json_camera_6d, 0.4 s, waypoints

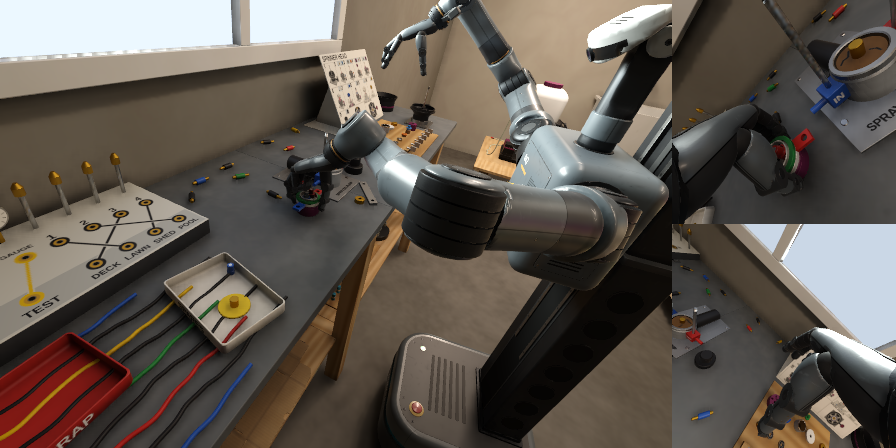R 204 -470 981, -13 81 57, -94 -28 18, 96, tips 17 -13 122, 29 106 123, 6 107 125, -18 107 121. L -70 -59 796, -19 87 46, 89 35 -30, 50, tips 17 -8 124, 26 -74 125, 6 -75 125, -13 -42 56. Base. Camera 442, 13 -81 -57
{"right": {"position": [0.204, -0.470, 0.981], "rotation": [-0.304, 0.511, -0.804, -0.944, -0.277, 0.180], "gripper": 0.096, "thumb": [0.017, -0.013, 0.122], "index": [0.029, 0.106, 0.123], "middle": [0.006, 0.107, 0.125], "ring": [-0.018, 0.107, 0.121]}, "left": {"position": [-0.070, -0.059, 0.796], "rotation": [0.422, -0.348, 0.837, 0.887, 0.348, -0.303], "gripper": 0.050, "thumb": [0.017, -0.008, 0.124], "index": [0.026, -0.074, 0.125], "middle": [0.006, -0.075, 0.125], "ring": [-0.013, -0.042, 0.056]}, "base": [0.000, 0.000, 0.000]}

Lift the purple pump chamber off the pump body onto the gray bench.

{"right": {"position": [0.205, -0.470, 0.981], "rotation": [-0.304, 0.511, -0.804, -0.944, -0.278, 0.180], "gripper": 0.096, "thumb": [0.017, -0.013, 0.122], "index": [0.029, 0.106, 0.124], "middle": [0.006, 0.107, 0.125], "ring": [-0.018, 0.107, 0.121]}, "left": {"position": [-0.070, -0.059, 0.796], "rotation": [0.423, -0.360, 0.832, 0.887, 0.353, -0.299], "gripper": 0.054, "thumb": [0.017, -0.005, 0.124], "index": [0.026, -0.076, 0.125], "middle": [0.006, -0.077, 0.125], "ring": [-0.013, -0.042, 0.057]}, "base": [0.000, 0.000, 0.000]}
